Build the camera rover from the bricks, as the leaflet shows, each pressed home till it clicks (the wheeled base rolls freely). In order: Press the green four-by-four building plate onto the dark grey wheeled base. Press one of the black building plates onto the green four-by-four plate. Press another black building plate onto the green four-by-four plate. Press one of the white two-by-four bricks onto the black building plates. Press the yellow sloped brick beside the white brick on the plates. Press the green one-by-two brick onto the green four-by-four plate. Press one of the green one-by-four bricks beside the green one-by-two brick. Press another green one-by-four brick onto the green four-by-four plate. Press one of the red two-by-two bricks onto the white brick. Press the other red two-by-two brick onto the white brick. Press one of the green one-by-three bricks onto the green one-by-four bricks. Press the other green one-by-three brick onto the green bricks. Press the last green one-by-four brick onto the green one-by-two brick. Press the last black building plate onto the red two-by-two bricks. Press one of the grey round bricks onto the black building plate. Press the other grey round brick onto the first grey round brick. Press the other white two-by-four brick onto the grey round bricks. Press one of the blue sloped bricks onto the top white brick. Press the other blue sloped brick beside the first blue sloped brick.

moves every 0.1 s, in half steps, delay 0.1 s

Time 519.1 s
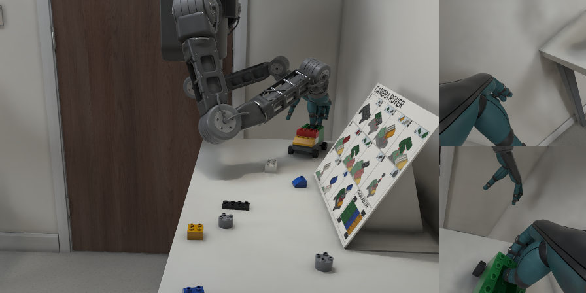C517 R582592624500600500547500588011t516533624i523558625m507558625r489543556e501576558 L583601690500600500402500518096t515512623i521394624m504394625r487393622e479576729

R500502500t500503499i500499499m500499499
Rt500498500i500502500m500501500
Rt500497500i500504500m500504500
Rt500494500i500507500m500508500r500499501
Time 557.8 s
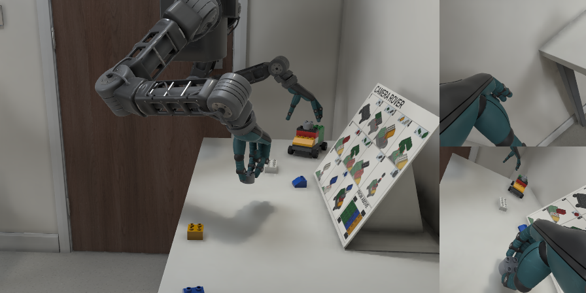C517 R521588504500600499557500582027t515526624i524568625m506568625r490540561e440549536 L583601690500600500402500518096t515512623i521394624m504394625r487393622e479576729

R551482601502468499500
R553482600502468499500
R553482600502468499500
R553482600500468500500
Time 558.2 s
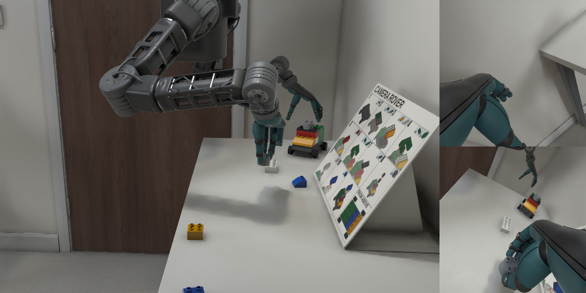C517 R531585525500600500537500593027t515526624i524568625m506568625r490540561e443549533 L583601690500600500402500518096t515512623i521394624m504394625r487393622e479576729

R553482600500466500500e547486461
R553482600502466499500e558482455
R555482601504468499500
R555482601502468499500
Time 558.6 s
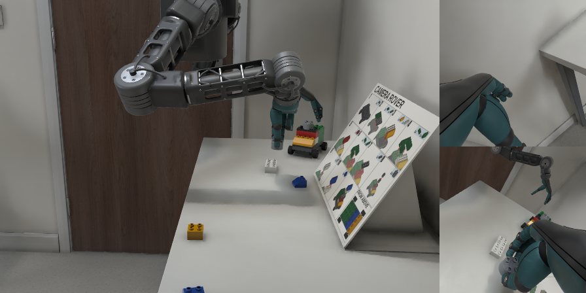C517 R542581546500600499513501599027t515526624i524568625m506568625r490540561e453546525 L583601690500600500402500518096t515512623i521394624m504394625r487393622e479576729

R553482600502468499500
R550484594501470497500
R550484592501470497500
R552482598502468499500
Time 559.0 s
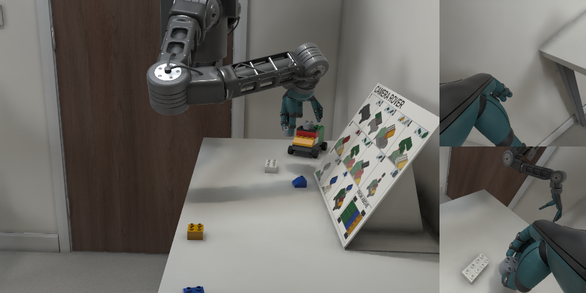C517 R552578567500600499490501600027t515526624i524568625m506568625r490540561e472544518 L583601690500600500402500518096t515512623i521394624m504394625r487393622e479576729

R554482604502468499500
R554486604502468499500
R551490602502466499500e622524550
R551496602500466500500e619506549
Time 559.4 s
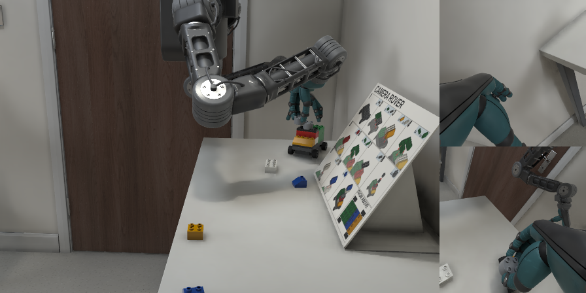C517 R563575588500600500467500595027t515526624i524568625m506568625r490540561e497554526 L583601690500600500402500518096t515512623i521394624m504394625r487393622e479576729

R548500593499470498500e606494548
R539506575501476497500e579498545
R525508550502484499500
R509506524
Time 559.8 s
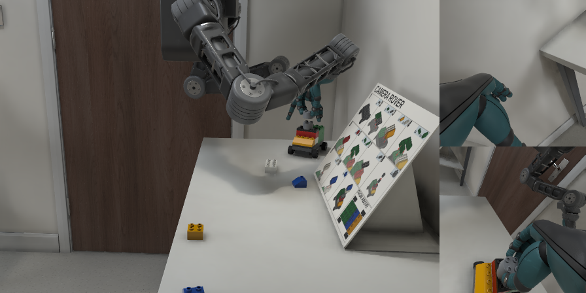C517 R572575606500600500449500586027t515526624i524568625m506568625r490540561e519554536 L583601690500600500402500518096t515512623i521394624m504394625r487393622e479576729

hold
R499500498
hold
hold
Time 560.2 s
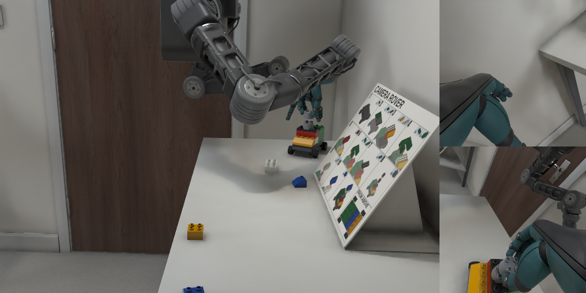C517 R573576608500600500448500585027t515526624i524568625m506568625r490540561e522554538 L583601690500600500402500518096t515512623i521394624m504394625r487393622e479576729

R500504500502500499500
R499508498504500499500
R499510498
R500510500
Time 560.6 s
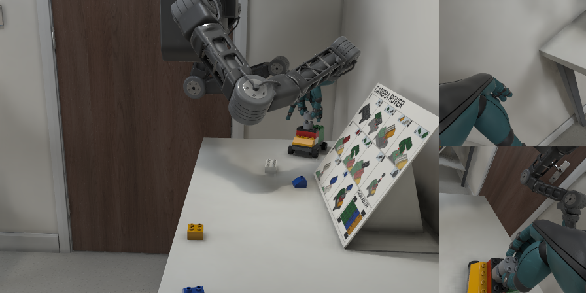C517 R573577607500600502448499585027t515526624i524568625m506568625r490540561e521555538 L583601690500600500402500518096t515512623i521394624m504394625r487393622e479576729

R500512500
R500510500
R500506500
hold
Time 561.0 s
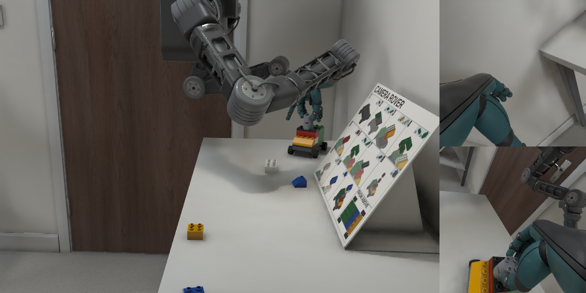C517 R573579608501600502448499585027t515526624i524568625m506568625r490540561e520555538 L583601690500600500402500518096t515512623i521394624m504394625r487393622e479576729

hold
hold
hold
R499508498t500506499i499497500m500496499r500501499
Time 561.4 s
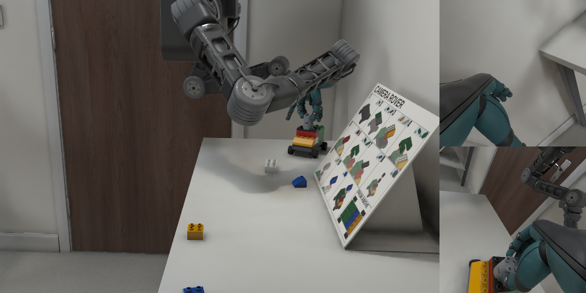C517 R573579608501600502448499585027t515526624i524568625m506568625r490540561e520555538 L583601690500600500402500518096t515512623i521394624m504394625r487393622e479576729

R497514499t501513497i498493499m500493497
R495518498t502522494i498489497m499489496r500501498
R493518498t502524493i498488497m499489496r500501497
R495516498
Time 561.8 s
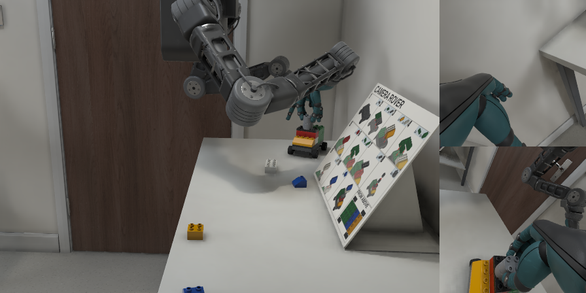C517 R572581607501600502448499585024t515527624i523566625m506566624r490542560e519556538 L583601690500600500402500518096t515512623i521394624m504394625r487393622e479576729

Rr500501498
R498508501t503523493r500501498
R501504502
R501500502
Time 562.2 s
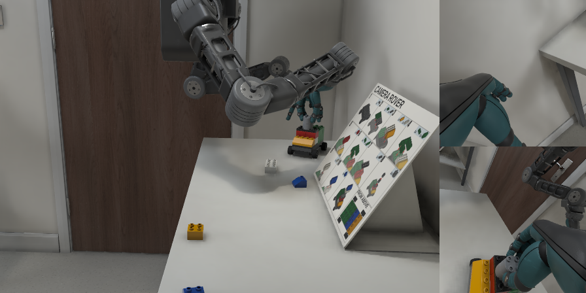C517 R572581607501600502448499585024t514527624i523566625m506566624r490543557e519556538 L583601690500600500402500518096t515512623i521394624m504394625r487393622e479576729

R501498502
hold
hold
R500500500
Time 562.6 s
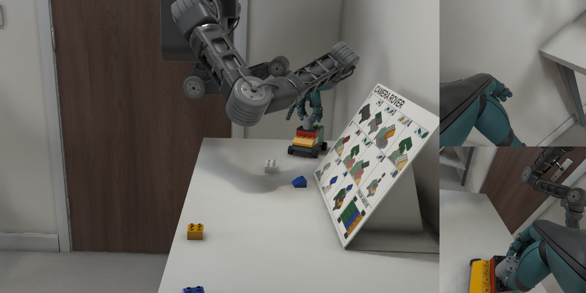C517 R573580607501600502448499585024t515527624i523567625m506567624r490543556e519556538 L583601690500600500402500518096t515512623i521394624m504394625r487393622e479577729

Rt501512497i499494498m500494498
Rt500499500i500499500m500499500
Rt500498500i500502500m500502500
Rt500496500i500504500m500504500
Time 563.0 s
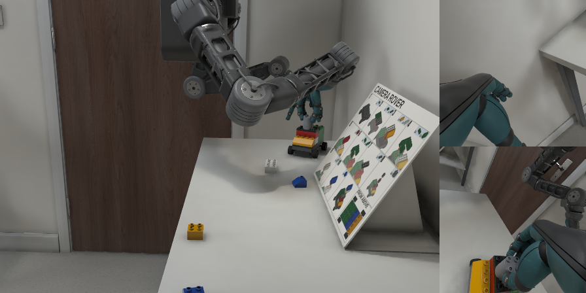C517 R572580607501600502448499585027t514526624i523567626m506567625r490543556e519556538 L583601690500600500402500518096t515512623i521394624m504394625r487393622e479576729

Rt500490500i500511500m500511500r500499502
Rt500489500i500510500m500511500r500498506
Rt501493500m500506501r500497507
Ri500502500r500498506
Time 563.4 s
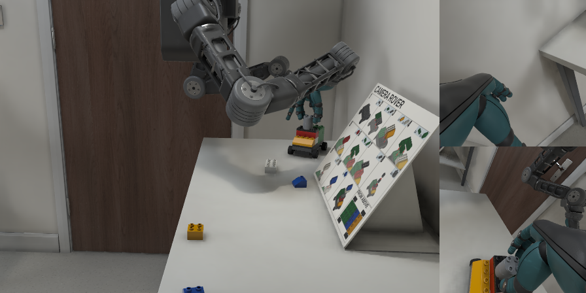C517 R573580607501600502448499585047t514516624i523578626m506578625r490541560e519556538 L583601690500600500402500518096t515512623i521394624m504394625r487393622e479576729

Rr500499504
Rm501500500
hold
Rr500500501
R501494497
